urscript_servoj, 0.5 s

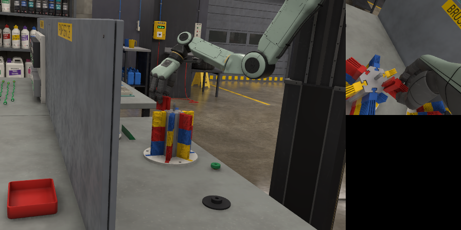R joints 94 22 84 38 -96 -86, 165 -547 234, 0 -15 -99, 100 -6 1, 14, tips 20 39 148, 31 71 150, 8 72 149, -13 52 67. Torso joints 835. Base. Camera 1351 322 510, -81 -55 -23, -57 82 7
servoj([1.6441, 0.3843, 1.4631, 0.6597, -1.6804, -1.4990])
rq_move(225)
set_thumb([0.020, 0.039, 0.148])
set_index([0.031, 0.071, 0.150])
set_middle([0.008, 0.072, 0.149])
set_ring([-0.013, 0.052, 0.067])
set_torso([0.835])
set_base([0.000, 0.000, 0.0000])

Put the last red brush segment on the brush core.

servoj([1.6439, 0.3773, 1.4187, 0.6569, -1.6394, -1.5309])
rq_move(254)
set_thumb([0.022, 0.057, 0.142])
set_index([0.029, 0.060, 0.146])
set_middle([0.007, 0.063, 0.146])
set_base([0.000, 0.000, -0.0002])
